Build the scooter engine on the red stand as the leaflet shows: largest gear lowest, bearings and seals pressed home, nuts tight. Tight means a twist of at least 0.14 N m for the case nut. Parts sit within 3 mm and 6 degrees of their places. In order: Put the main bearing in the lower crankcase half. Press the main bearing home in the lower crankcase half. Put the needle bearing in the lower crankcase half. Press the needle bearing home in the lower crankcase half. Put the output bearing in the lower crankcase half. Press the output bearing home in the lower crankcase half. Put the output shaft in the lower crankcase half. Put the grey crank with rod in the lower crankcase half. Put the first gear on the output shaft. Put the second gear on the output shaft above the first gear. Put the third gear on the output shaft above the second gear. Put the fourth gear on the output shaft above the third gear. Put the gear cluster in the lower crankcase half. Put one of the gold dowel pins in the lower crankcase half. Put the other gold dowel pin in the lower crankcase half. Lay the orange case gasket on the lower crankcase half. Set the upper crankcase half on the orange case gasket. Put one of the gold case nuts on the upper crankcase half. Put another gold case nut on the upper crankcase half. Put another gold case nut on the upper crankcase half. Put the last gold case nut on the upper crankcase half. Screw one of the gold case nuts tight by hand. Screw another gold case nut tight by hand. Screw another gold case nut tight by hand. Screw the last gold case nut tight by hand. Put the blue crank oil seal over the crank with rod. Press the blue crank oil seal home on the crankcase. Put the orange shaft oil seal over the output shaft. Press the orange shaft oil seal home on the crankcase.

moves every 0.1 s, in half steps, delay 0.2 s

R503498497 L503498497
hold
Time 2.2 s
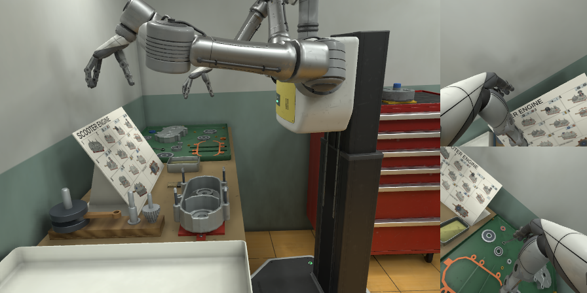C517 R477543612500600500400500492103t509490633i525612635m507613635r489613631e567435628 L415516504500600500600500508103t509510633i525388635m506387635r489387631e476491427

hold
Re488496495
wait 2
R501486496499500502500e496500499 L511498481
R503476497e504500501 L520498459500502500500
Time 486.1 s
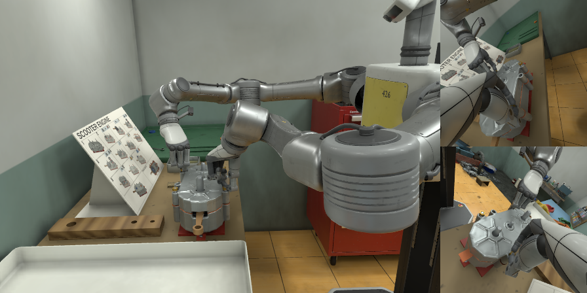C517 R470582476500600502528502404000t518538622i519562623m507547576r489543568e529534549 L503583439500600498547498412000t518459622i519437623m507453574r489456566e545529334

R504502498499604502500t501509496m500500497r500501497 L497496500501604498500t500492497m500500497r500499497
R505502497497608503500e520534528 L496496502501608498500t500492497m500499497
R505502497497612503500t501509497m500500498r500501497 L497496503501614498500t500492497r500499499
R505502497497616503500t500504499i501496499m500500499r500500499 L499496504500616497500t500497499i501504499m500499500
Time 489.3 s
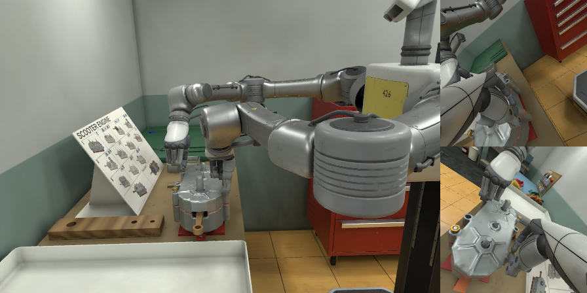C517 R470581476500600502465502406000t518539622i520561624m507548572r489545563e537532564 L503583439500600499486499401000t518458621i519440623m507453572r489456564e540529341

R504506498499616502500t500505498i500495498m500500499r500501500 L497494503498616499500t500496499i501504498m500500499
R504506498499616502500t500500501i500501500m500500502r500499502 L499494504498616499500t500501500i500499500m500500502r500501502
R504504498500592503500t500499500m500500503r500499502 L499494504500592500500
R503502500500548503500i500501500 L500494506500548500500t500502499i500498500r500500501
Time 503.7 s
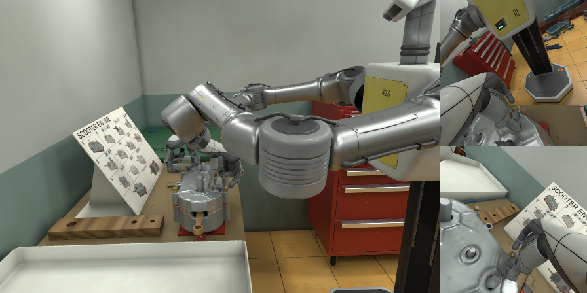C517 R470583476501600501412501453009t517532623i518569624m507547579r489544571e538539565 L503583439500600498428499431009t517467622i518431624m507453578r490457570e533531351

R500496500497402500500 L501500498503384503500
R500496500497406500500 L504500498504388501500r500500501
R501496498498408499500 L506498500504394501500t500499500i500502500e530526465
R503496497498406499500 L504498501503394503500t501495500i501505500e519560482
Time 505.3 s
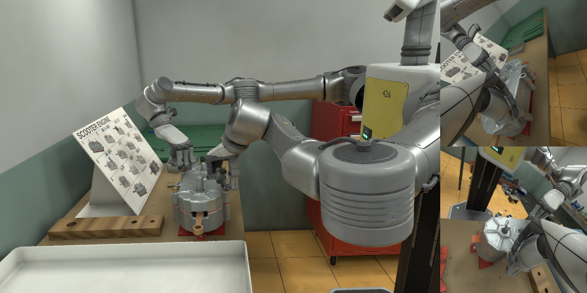C517 R470582475500600501569501427000t518539623i519562623m507547577r489544569e525533534 L503582439500600498551498414000t518460622i519437623m507453576r490457568e545534335

R504502501499614502500m500500498 L500500500501612498500
R504502501499614502500 L502498501501614498500
R506502500497610500500 L502498501500610497500
R505502497497606500500e523538531 L502500501500610497500t500498499i500502499e445512600
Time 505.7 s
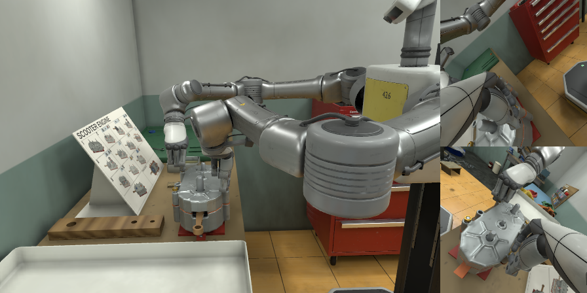C517 R470582476500600502486502401000t518540622i519563623m507547574r489545566e535532562 L503582439499600499467499406000t518460622i519437623m507453574r490456566e537531345

R505502497496610502500e510568504 L503500503498614499500t500499500i500499500
R505502497497616503500t500502499i500497499 L503500503498594499500t500501500
R504502495500618503500t500501500i500499500 L504500501498552499500
R502500494500596503500t500499500i500501500 L503498500498496499500t500501499i500498500
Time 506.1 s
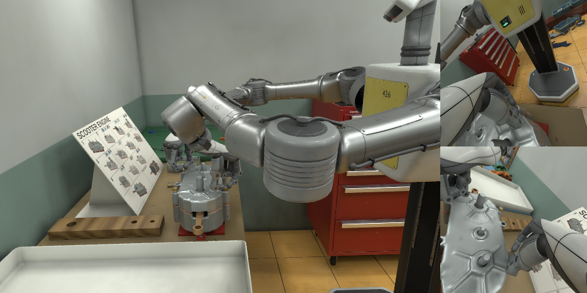C517 R470582476501600501427502432000t518540622i519563623m507547574r489545566e538538566 L502582439499600500414499449000t518461622i519437623m507453574r490456566e529532359

R502500494500552503500t500499500 L503498497497438500500
R503500497502496501500t500499500i500502500 L503500497499400502500t499503500i499496500e536498420
R503500500501438498500t500499500i500502500 L503498497502386501500t499504500m500500501r500500501
R502500501500400500500t499495500i499504500 L503498500502384501500m500500502r500501502e553482406
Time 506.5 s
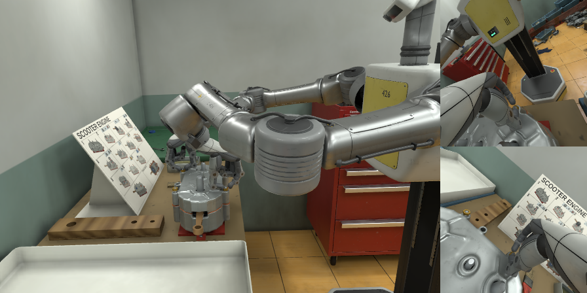C517 R470582476500600500401500489001t518538622i519564623m507547574r489545566e535544559 L503582439500600499418499443002t518463621i519435623m507453574r490456566e531532356

R500498503499388502500t499493500i499504500m500500503r500499502 L503498500502386501500t500502500i500499500m500500502r500501504
R500496503497390500500t499496500m500500505r500499504 L501498498503390503500m500500502
R502494501497392500500m500500505r500499504 L501498498503394503500m500500502r500500503
R500494500497394500500 L506498500503394503500t500499501i500502501m500500504
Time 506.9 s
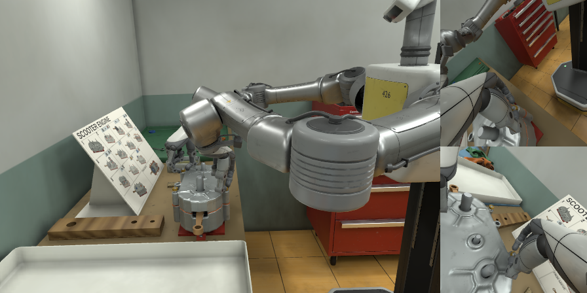C517 R470583476501600502430502428008t517533622i518568623m507547576r489544567e538538566 L502582439500600497486497401008t517467622i518432623m507453576r490457569e541527339

R500494497497392500500r500500502 L506498502503392503500t500496501i500504501e517568483
R503496497498390499500t500502500i500499500m500500501 L503498503503390503500i501505500
R503496497498386499500t501505500i500496500 L500500500502386504500t501495500i501506499
R503496497500384497500 L502498501502392504500t501494500i500501500
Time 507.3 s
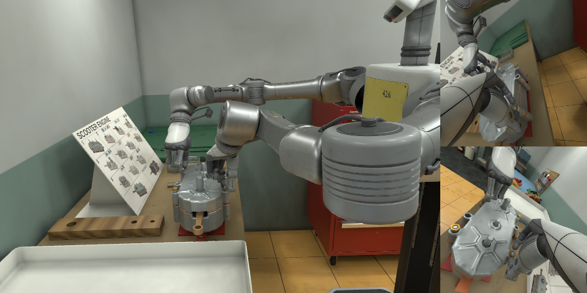C517 R470583476500600501490501401009t517532622i518569623m507547579r489543571e534536560 L503582439501600498550498414006t517466622i518433624m507454580r490457571e545532334

R504498498501382498500t501505500i501495500 L502498501500430503500t501495500
R505496497501390498500t501505500i501495500 L503498500499480502500t500498499i500502499
R505496497501430498500t501505500i499500500 L501500498499542502500t501495497i501506497m500500498r500500498
R504496498503480500500t500501499i500498499 L500500500499590502500m500500497r500500497
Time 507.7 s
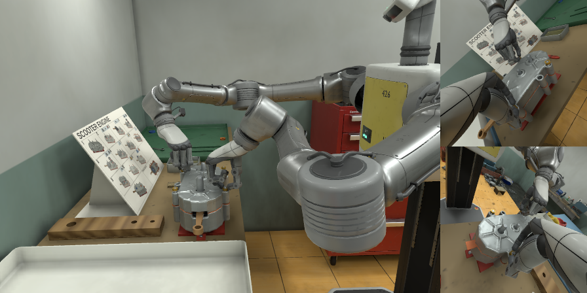C517 R470583476499600499574500432001t518538622i519565624m507547580r489544571e524534529 L503582439500600500594500467000t518461623i519436624m507453580r490457571e540542342

R504498501503538500500t501505498i501495498m500500498r500500498e507506538 L502498501499610502500t500495499m500500497r500500497
R506500502503584500500t500505498i501495498m500500497r500500497 L502500501500612500500m500500497r500500497
R506500505500604500500m500500497r500500497e530520624 L502500501501608498500m500500497r500499498
R505500504497608500500m500500497r500500497e537514622 L500500500501606498500r500499498
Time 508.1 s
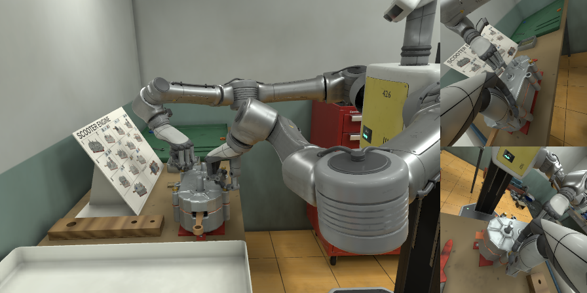C517 R470582475500600500579500439000t518539622i519563623m507547579r489544571e524533528 L503582439500600499566499425000t518460622i519437623m507453577r490457569e544537335

R503500503497610500500m500500497r500501497 L500500500500608500500
R504502501497614500500t500506498i500496498 L502500501500614500500
R504502501497614500500m500501498r500501498 L502500501500614497500
R506502500497608500500t501507498i501495498m500501498r500501498 L503500503500610497500
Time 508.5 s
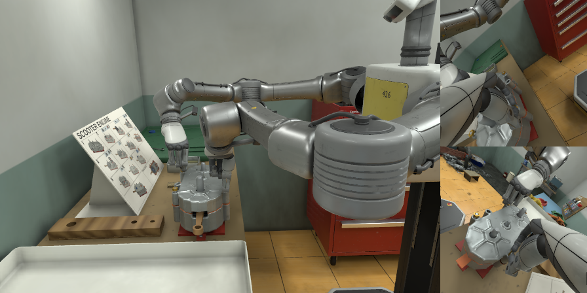C517 R470582476500600502515502401000t518539622i519562623m507547575r489544567e531535553 L503582439499600499495499400000t518460622i519437623m507453574r490456566e542528338

R506500500499606502500i501494498m500501497r500501498e522520532 L503500503500610497500t500498499i500502499
R505500497499608502500t500508497i501493497r500500498 L503500503498610499500t500499500i500499500
R505502497497612503500t501504498i501496498m500500499r500500499 L503500503498592499500t500500499
R504502495499614502500t500500499i500499500m500500502r500500501 L504498501498550499500t500501500i500498501
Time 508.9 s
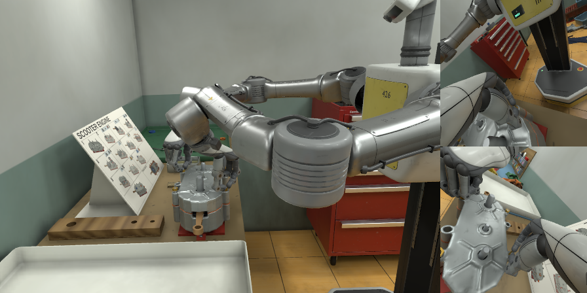C517 R470582476501600502441502420000t518540622i519563623m507548572r489546564e538535566 L503582439499600500425499434000t518461623i519438623m507453574r490456566e531532354

R504500495499596502500t500499500i500501500 L503498500i500498500
R504498495500552503500t500499500 Lt500501500i500498500
Rt500499500 Lt499505500i499495500
R502498501t500498500i500501500 Lm500500503r500501503
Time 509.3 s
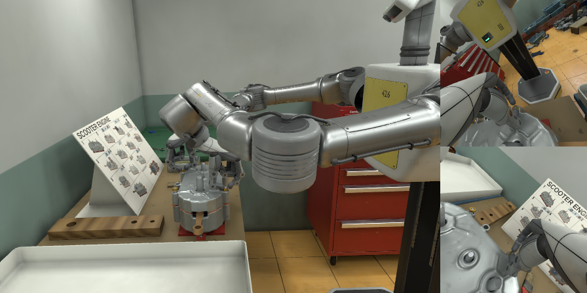C517 R470582476501600499401500488001t518539622i519563623m507548573r489546564e535542559 L503582439500600500405500470002t517462623i519435623m507453574r490456566e527533365

Rt499496500i499504500 Li499498501m500500504r500501504
Lm500500504r500501504
Rt499496500m500500502r500499503
R501498498500480500500i500501500m500499505r500498505 L503498500500480500500m500499502
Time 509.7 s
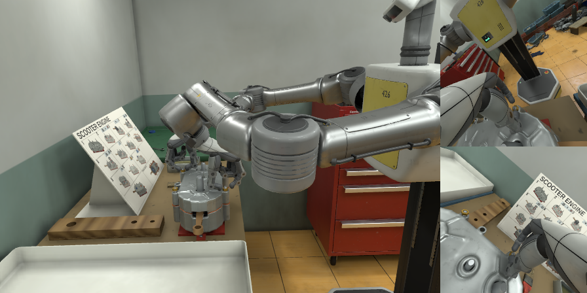C517 R470582476500600500401500490005t517536622i518566623m507548573r489546564e535542559 L503582439500600500405500470008t517467623i518431624m507454578r490457569e527533365

R503500500501436498500i500501500m499499505r500499505 L503500500499436502500r500500501e521498449
R502498501501402498500r500499503 L503500497499402502500
R502496501499390502500m500500502r500500502 L503498497502388501500e546494408
R503494500497390500500m500500502 L503498497504388501500
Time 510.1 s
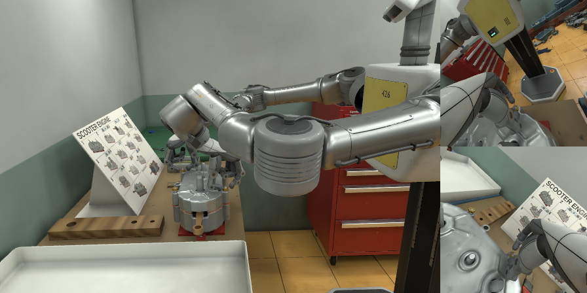C517 R470583476501600501408501461008t517533622i518568623m507547578r489544570e537539564 L502583439499600498417499444009t517467623i518431624m507453580r490457571e531532356

R502496501497392500500r500500501 L501498498504392501500
R500496500497394500500 L501500498502394501500e546478432
R500498500498394499500 L501498498502394501500
R501494498498392499500i500499500 L506496500503394503500t500498500i500502500
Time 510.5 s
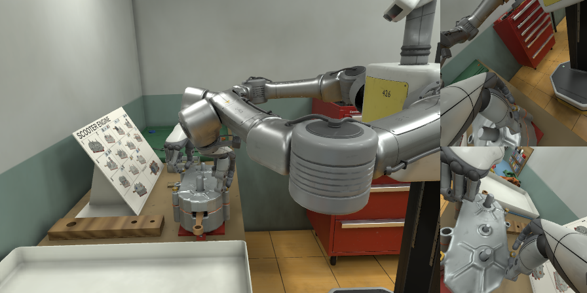C517 R470583476500600501462501408009t517533622i518569623m507547580r489544571e536534563 L502583439500600498482498402009t517467623i518431624m507453580r490457571e540528339

R503494497498392499500t500504500i500496500 L506496500503394503500t501494500i501506500
R504498495500390497500 L504498501503392503500e502582507
R503498497500386497500t501504500i501495500 L503500503502388504500t501494500i501506500
R504498498501388498500t501504500i501495500 L502500501502386504500t501494499i500501499
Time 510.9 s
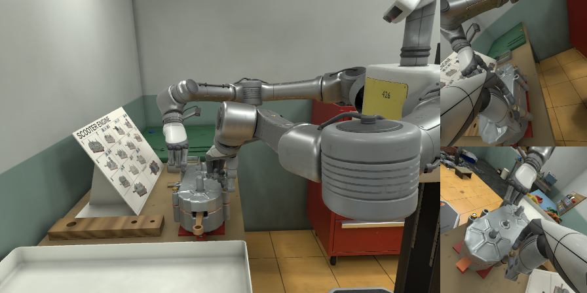C517 R470582476499600500537500407006t517535622i518567624m507547580r489544571e528535544 L503582439501600498555498417004t517464623i519435624m507453580r490457571e544534335

R507498498501422498500t500504500i500495500 L503498500500420503500t501494500
R507496498t501504501i500501500 L503500500500468503500t500496499i500505498
R504498501503530500500t500501500i500498499 L502500501499530502500t500495498i501507498m500500498r500499498
R503500500503580500500t500504498i501495497m500500498r500500498e516512591 L502502501497582500500m500500496r500500497
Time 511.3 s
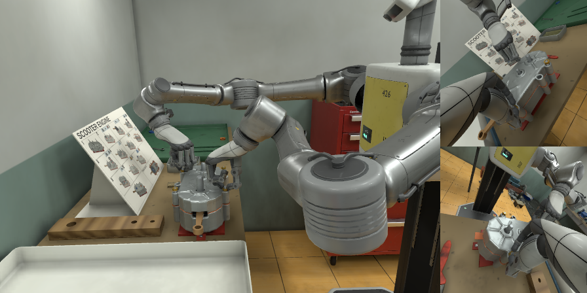C517 R470582475500600499584499446000t518538622i519563624m507547580r489544571e523532526 L503582439501600500593500465000t518460623i519436624m507453580r490457571e540542342

R503500503502606501500t500504498m500500497r500500497 L502502501497608500500t500495498r500500497
R505498504500612500500t500505499i500496499m500500497r500500497 L503502500500612500500t500495498m500500497r500500497
R506498502497612500500t500506498i500496499m500500497r500500497 L501502498501610498500t500495498m500500497
R506500502497610500500t501507498i501495498m500500497r500500497e542500598 L500502497501606498500t500494497i501507497m500500497r500499498
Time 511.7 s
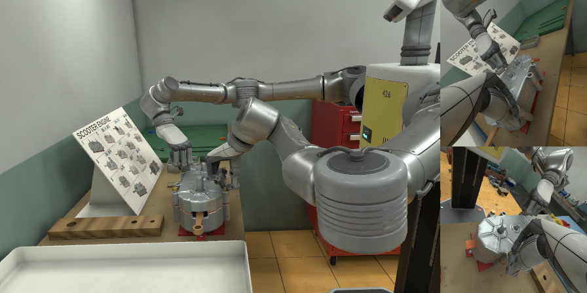C517 R470582475500600502553502415000t518538622i519561623m507547578r489544570e526533540 L503582439500600499569499427000t518460623i519437624m507453576r490457568e544537335

R504500501499608502500t501508497i501494497m500500497r500500497 L501500498500606500500t500493497i501508496m500500497r500499498
R504500501497606503500t500508497i501493497m500500497r500501497 L501500498500606500500t500492497i501509496r500499497
R507500498497606503500t501508497i502491496m500500497e524526537 L503500500501608498500t501491497m500500498
R507500498497610503500t501509497m500500497r500501498 L503500500500612497500t501490497i502510496m500499497r500499497
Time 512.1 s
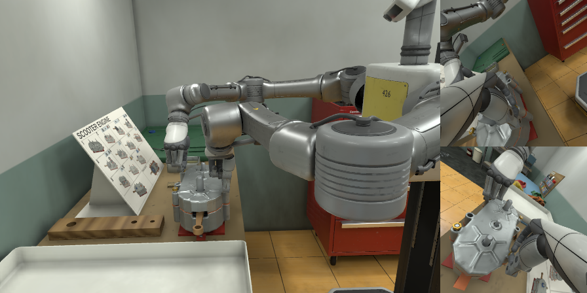C517 R470582476501600503468503405000t518539622i519562623m507547574r489544565e536532564 L503582439499600499489499401000t518460622i519437624m507452572r490455565e540529340

R505500497497614503500t500506498i501494497m500500499 L503500500498616499500t500494498i501506498m500500499r500500499
R505500497499616502500t500502499i499499499m500500501r500500501 L503500500498616499500t500499500i500501500m500500501r500500501
R503500497499600502500t500500499i499500500m500500502 L503500500498600499500t500500499i500499500e460500592
R503500497500558503500i500501500r500499501 L503500500498558499500t500501499i500498500
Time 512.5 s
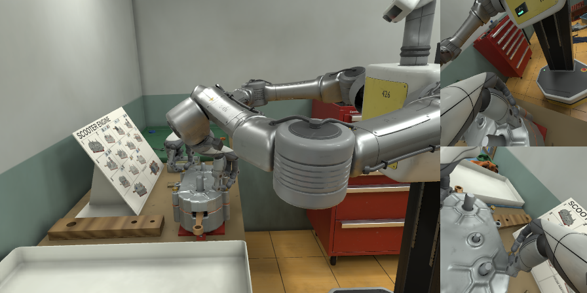C517 R470582476501600501410501456000t518538623i519562623m507547571r489545563e536539563 L502582439499600500421500439000t518460623i519437624m507452570r490455562e529533358

R504500498502502501500t500499500i500502500 L503500503497502500500m500500501
R503498500502442501500t500498500i500502500 L503500500499442502500t500501500i500498500
R503498500500404500500t499495500i499504500 L504498498499404502500t499504500i499496500
R503498500498390499500i499505500m500500502r500500503 L503498497500390500500t499506500i499495500m500501503r500501503e546496408
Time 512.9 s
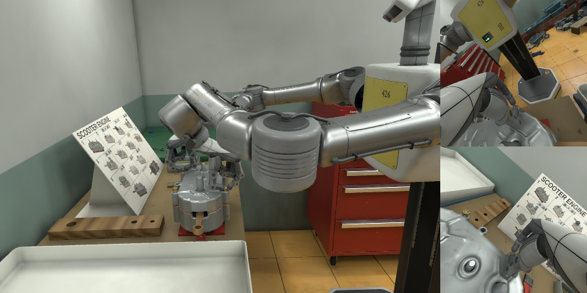C517 R470583475501600501402501481001t518538622i519563623m507547573r489544564e536540561 L503583439500600499408500461002t518462622i519436624m507452572r489455564e529532361

R502496501498390499500r500500505 L501498498502390501500t499504500i499497500m500501506r500501505
R499496502497392500500m500500502r500500505 L501498498503390503500i500499500m500500506r500501505
R500494500497394500500m500500502r500500504 L501500498503392503500m500500504r500501504
R501494498498394499500m500500502 L501498498503394503500m500500502
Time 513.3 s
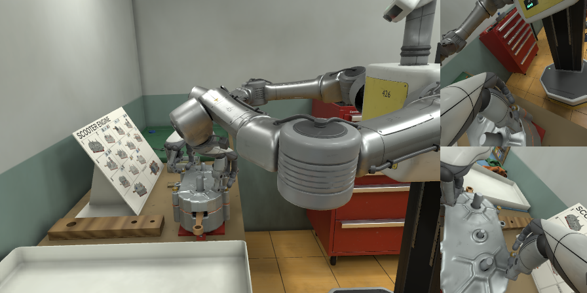C517 R470583476501600502435502424008t517533622i518568623m507547574r489544567e538535566 L502583439500600498453498412008t517467622i518431624m507453575r490456567e535531347

R503494497497394497500m500500505 L503498500503396503500t500499500i500502500m500500502r500500502
R503496497497392497500t501504500i501496500 L506498500503394503500t501496500i501505500e520542480
R503498497498390499500 L506498502503392503500t501495500i501506500
R503496497501386498500t501504500i501495500 L503498503503388503500t501495500i501506500
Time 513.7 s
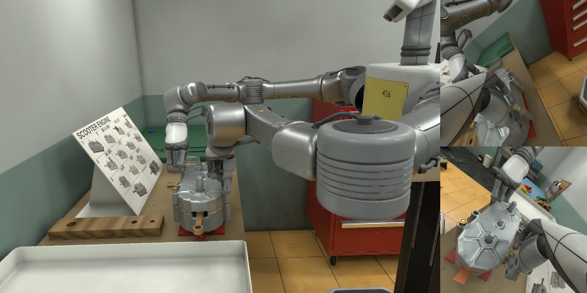C517 R470583476500600501515501401008t517533622i518569623m507546579r489544571e530535551 L502583438500600498536498407008t517467622i518432624m507453580r490456571e545531334

R504496498501386498500t501504500i500496500 L502498501502386504500t501495500i500500499
R507496498501416498500t501504500i500496500 L502496501500416503500t501495500e466526548
Rt501504500i500495500 Lt501495500
R504498501503524500500t500502499i500498499 L502498504499524502500t500498499i500504499m500500499r500500499
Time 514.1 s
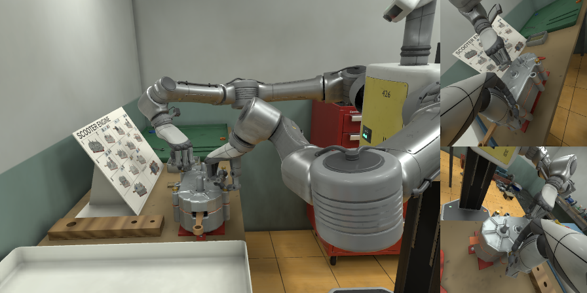C517 R470582475500600499581500441000t518538622i519563624m507547580r489544571e523532526 L503583438501600500591499460000t518460622i519436624m507453580r490456571e540541341

R504500501503578500500t501505498i501497498m500500498r500500498e515512587 L503500503499576502500t500496498i500507498m500500497r500500497
R505500504500606500500m500500497r500500497 L500500500499606502500t500496498m500500496
R505500504498612499500t501507498i501497499m500500496r500500497 L501500498500612500500t500496498i501505499r500500497
R505500504497610500500t501507498i500496499m500500497r500500497 L501500498501610498500m500500497r500500497
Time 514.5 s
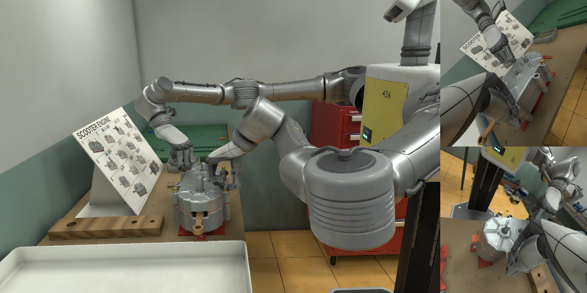C517 R470582475500600502562502422000t518538622i519561623m507547579r489544570e526534540 L503582439500600499577499437000t518460622i519436623m507453578r490456569e544536335

R504500501499608502500t501508498i500495498m500500497r500500497e544496599 L501502498501608498500r500499498
R504502501497606503500t501509497i500494497m500500497r500500497 L498502499500606500500m500500498r500499498
R503502500497606503500t501510496i501493497m500500497r500501497 L500502500501606498500
R504502498496606502500e524524537 L503500500500608497500t501494498i501506497m500500499
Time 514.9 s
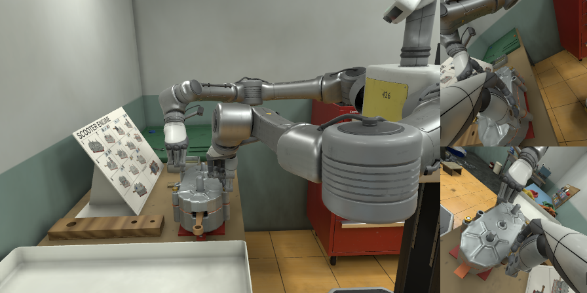C517 R470582476501600503489503401000t518538623i519562623m507547575r489544566e535533561 L503582439499600499510499401000t518461622i519436624m507453575r490456566e542527337

R505500497499610502500t501511496i501491497m500500497r500501498e514544515 L503500500500612497500t500494498i501507497m500500498r500500499
R505500497499614502500t501507498i501494498m500500498 L502500501498616499500t500496499i500505498m500500499
R503502497500618503500t500502499i500498499m500500501r500500501 L502500501498618499500t500499499i500501500m500500501
R503500497499604504500t500500499i500500499 L502500501498604499500t500500499i500499500r500500501
